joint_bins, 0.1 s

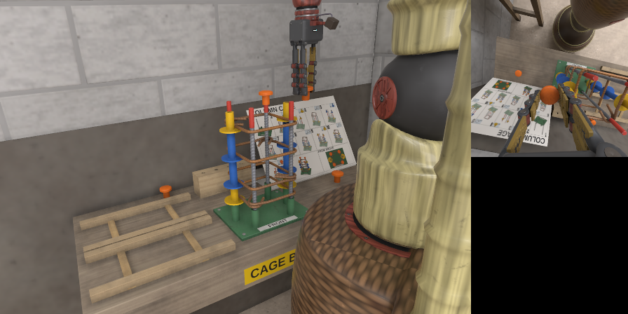R joints 47 3 25 94 -1 57 -37, 390 -391 372, 0 -2 -100, 17 98 -2, 39. Torso joints 224. Base. Camera -25 481 518, 58 -74 -35, -80 -60 -5

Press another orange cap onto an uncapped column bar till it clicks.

123 119 126 133 128 134 133 57 128 128 128 128
